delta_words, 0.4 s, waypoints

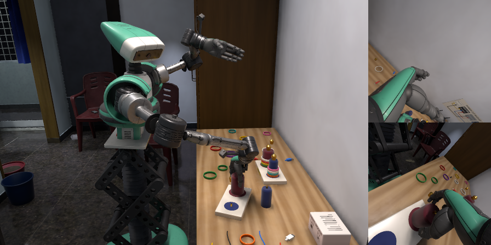R 201 655 1115, 0 100 0, -14 0 99, 71, tips 15 4 124, 24 90 126, 6 89 125, -10 40 66, -22 39 60. L 197 131 1284, 47 20 -86, -82 -26 -51, 96, tips 15 12 123, 21 -106 124, 4 -106 125, -13 -107 122, -28 -104 102. Base. Camera 742, -1 33 94, 100 4 0

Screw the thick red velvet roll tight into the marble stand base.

R away 1 ccw 50t500500500i500500500m500500500r500500500l500500500 L right 0 B500500500
